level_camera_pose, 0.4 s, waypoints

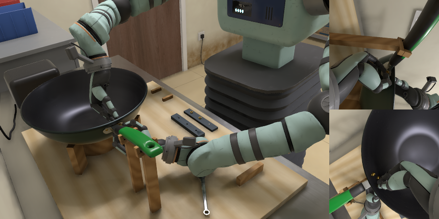R -143 380 548, 58 47 -67, -49 85 17, 0, tips 11 37 105, 18 43 106, 3 43 106. L -130 393 534, -59 -67 45, 80 -44 40, 0, tips 14 -31 90, 16 -46 91, 6 -37 53. Base. Camera 1397, -4 56 83, 100 7 0
R464595387558547433451585517000t500500500i500500500m500500500 L467598383441433545580456540000t500500500i500500500m500500500 B500500500

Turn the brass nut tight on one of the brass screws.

Rt502502499i500498499m501498499 L468598384439434543579450535002t500503500i500497500m500501500
